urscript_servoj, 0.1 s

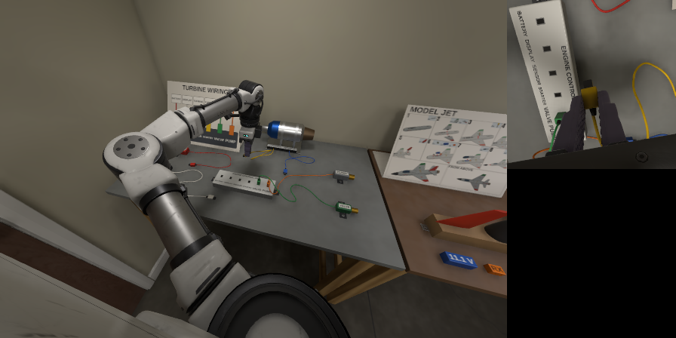R joints -66 105 89 89 -104 -95 -121, 743 205 126, -6 5 -100, 99 13 -5, 16. Torso joints 606. Camera 248 25 550, 68 21 -70, 30 -95 0
servoj([-1.1568, 1.8392, 1.5541, 1.5527, -1.8193, -1.6626, -2.1040])
rq_move(218)
set_torso([0.606])

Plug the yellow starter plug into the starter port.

servoj([-1.2799, 1.7185, 1.4493, 1.5575, -1.9952, -1.6372, -1.9989])
rq_move(255)
set_torso([0.607])
